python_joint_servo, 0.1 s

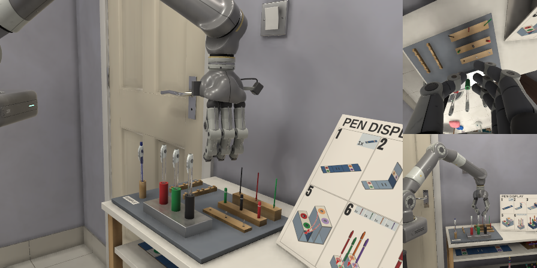R joints 0 45 -20 79 -4 68 32, 693 -144 933, 0 -2 -100, 29 -96 2, 13, tips 0 -19 176, 30 17 178, 0 17 178, -30 17 178. Torso joints 751. Base. Camera 648 -931 1118, 1 98 -19, 100 0 3
arm.servo_j([-0.003, 0.790, -0.344, 1.379, -0.062, 1.190, 0.561])
arm.gripper.move(0.013)
arm.move_thumb(0.000, -0.019, 0.176)
arm.move_index(0.030, 0.017, 0.178)
arm.move_middle(0.000, 0.017, 0.178)
arm.move_ring(-0.030, 0.017, 0.178)
torso.move(0.751)
base.move(0.000, 0.000, 0.000)

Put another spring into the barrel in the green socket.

arm.servo_j([0.030, 0.870, -0.324, 1.353, -0.013, 1.113, 0.561])
arm.move_index(0.030, 0.016, 0.178)
arm.move_ring(-0.030, 0.016, 0.178)
